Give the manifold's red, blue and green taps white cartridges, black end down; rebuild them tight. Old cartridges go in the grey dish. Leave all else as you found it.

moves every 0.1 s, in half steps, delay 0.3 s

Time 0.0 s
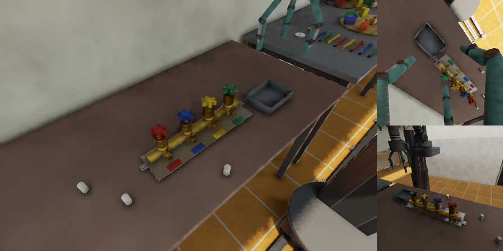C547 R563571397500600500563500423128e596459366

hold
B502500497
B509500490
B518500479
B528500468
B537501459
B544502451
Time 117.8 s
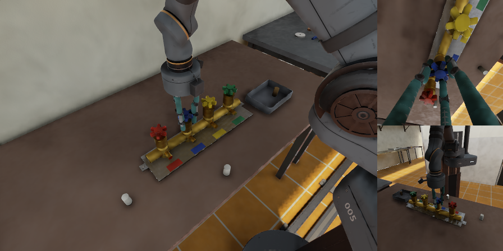C547 R488612360500600500598500520039e513490337

hold
R500500500
R500500500500520500500
R500500500500554500500
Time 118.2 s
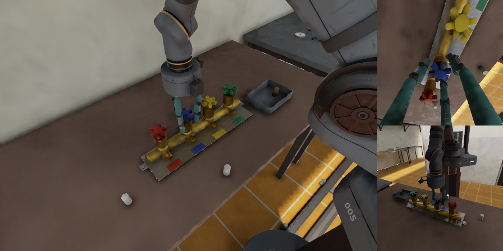C547 R488612361500600500598500520058e512490337

R500500500500584500500
R500500500501602502500
R500500500501610502500
R500500500500610500500
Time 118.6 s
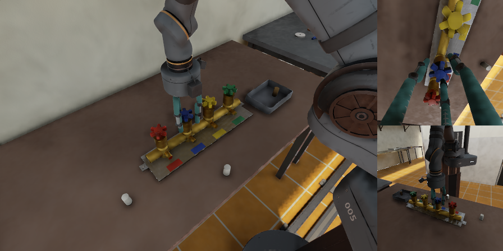C547 R488612361500600500600500501058e512490337

R500500500500610500500
R499500498500610500500
R500500500500610500500
R500500500500610500500
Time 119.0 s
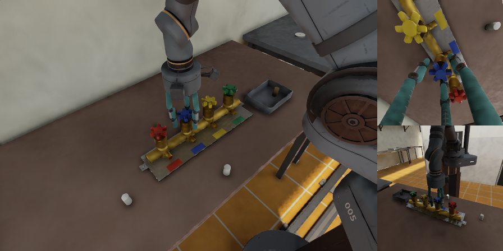C547 R488612361500600500571500430058e511490336

R500500500500612500500
R500500500500612500500
R500500500500610500500
R500500500500610500500
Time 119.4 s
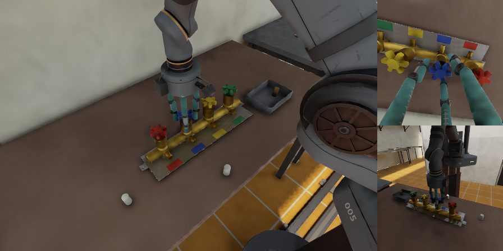C547 R488612361500600500496500400058e510490334

R500500500502610499500
R500500500502610499500
R500500500501610502500
R500500500501610502500
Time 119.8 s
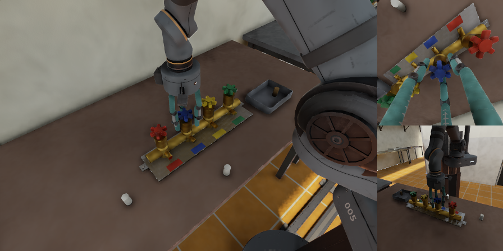C547 R488612360500600500423500436058e509491333

R500500500500612500500
R500500500500612500500
R500500500502610499500
R500500500502610499500
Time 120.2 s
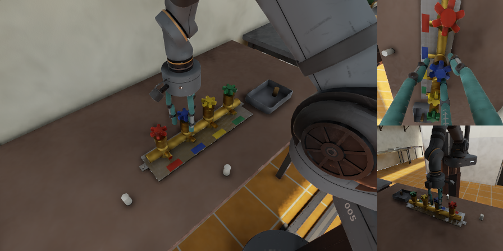C547 R488612361500600500401500513058e509492331

R500500500500610500500
R500500500500610500500
R500500500500606500500
R499500498500596500500
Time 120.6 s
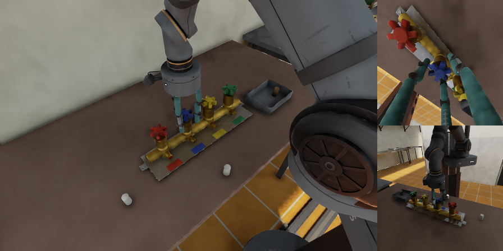C547 R488612361500600500444500583058e508493329

R500500500502568499500
R500500500502532499500
R500500500500508500500
hold
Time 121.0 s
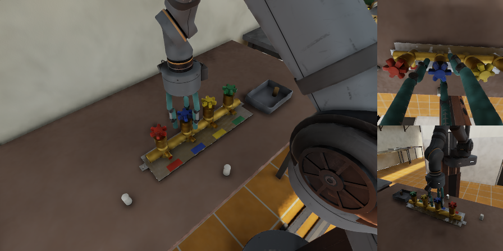C547 R487612360500600500518500598058e508494327

hold
R500500500500500500460
R500500500500500500460
R500500500500500500460
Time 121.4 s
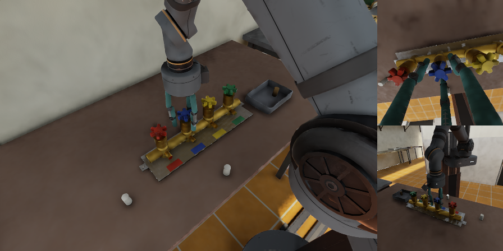C547 R488612360500600500532500595058e508495326

hold
hold
R500500500500500500460
R500500500500500500460
R501500502500500500490
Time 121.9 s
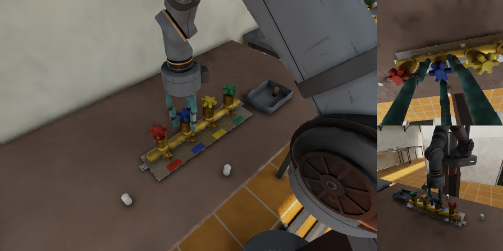C547 R488612360500600500532500595050e508495326

R501500502500500500490
R501500502500500500490
R500500500500484500500
R500500500500458500500
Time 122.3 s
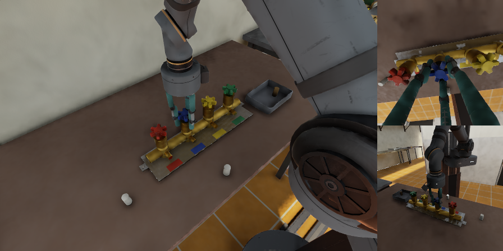C547 R487612360500600500532500595039e508495326

R500500500500430500500
R501500502500406500500
R501500502500394500500
R500500500500388500500
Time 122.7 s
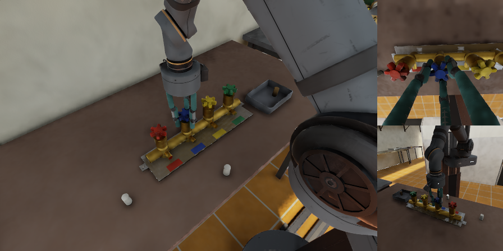C547 R487612360500600500511500599039e508494327

R500500500500388500500
R500500500500388500500
R500500500500388500500
R500500500500388500500
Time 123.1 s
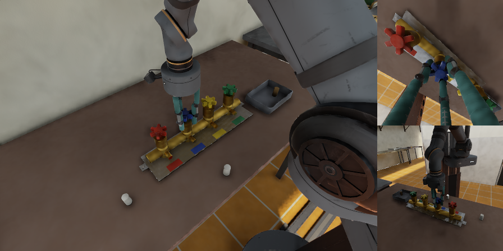C547 R487612360500600500437500578039e508493328

R500500500500390500500
R500500500500390500500
R500500500500390500500
R500500500500390500500
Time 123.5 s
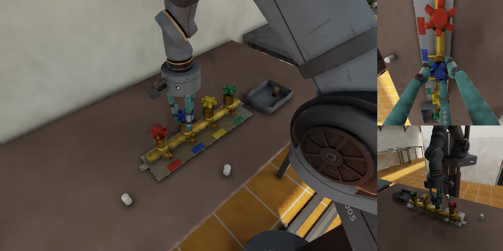C547 R487612360500600500400500506039e508492330

R500500500500388500500
R500500500500390500500
R500500500502390499500
R500498500502390499500
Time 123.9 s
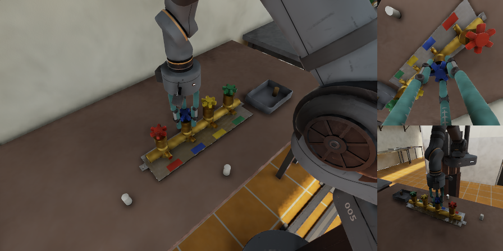C547 R487612360500600500429500430039e509491332

R501498502500388500500
R501498502499390498500
R501496502502390499500
R501496502502390499500
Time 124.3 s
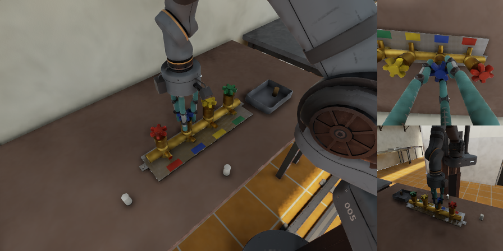C547 R487612360499600500503500400039e510490334

R501496502502398499500
R501494502502416499500
R500496500500444500500
R500498500500474500500
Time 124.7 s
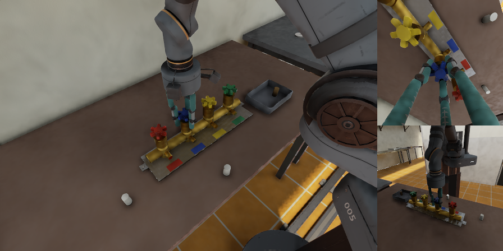C547 R488612360500600500575500434039e511490335

hold
hold
R500482500
R500462500
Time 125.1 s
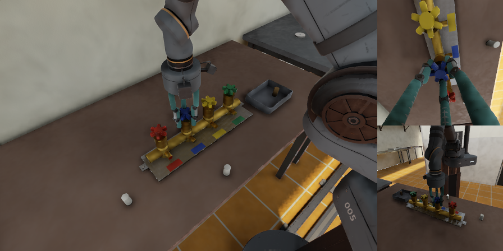C547 R488611361500600500593500464039e512489336

R503442497
R509438490
R525468467499500498500
R542508446
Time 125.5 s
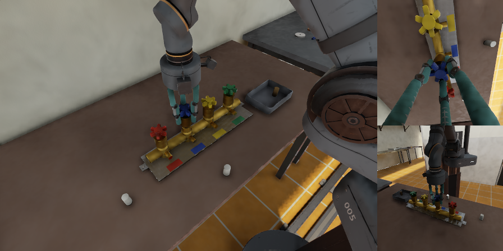C547 R488606361499600501593501464039e513487334

R553538433
R556556429
R549572439
R539584450497500499500
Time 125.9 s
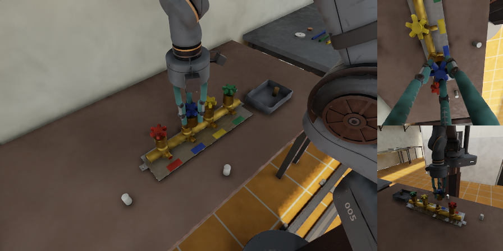C547 R494602352500600501593501464039e518480328

R523584468
R511574486
R503550497
R500528500
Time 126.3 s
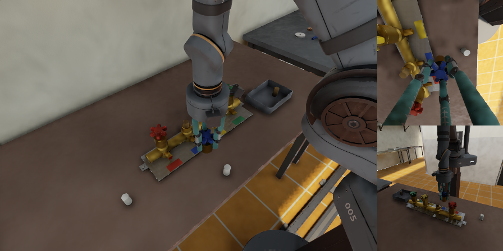C547 R504619340500600500593500464039e513485331

hold
hold
R500502500
hold
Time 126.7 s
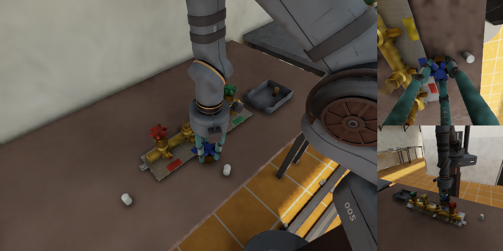C547 R505628339500600500593500464039e507496338

R500500500
hold
hold
hold
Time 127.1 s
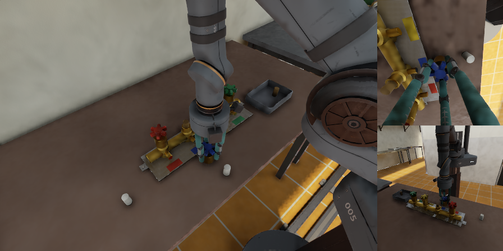C547 R505628339500600500593500464038e507496338

R500500500500500500519
hold
hold
hold
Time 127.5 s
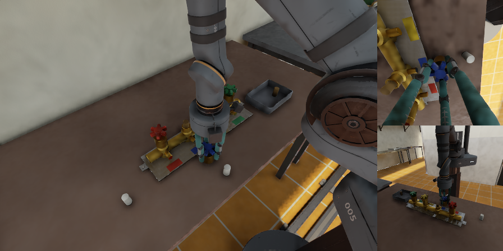C547 R505628339500600500593500464039e507496338

hold
hold
R500498500
R500482500
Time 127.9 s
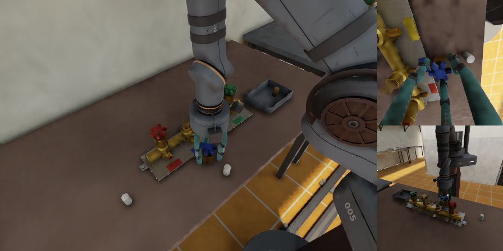C547 R505628339500600500593500464058e507496338

R500460500
R498436501
R496420506
R481426526
R460444553
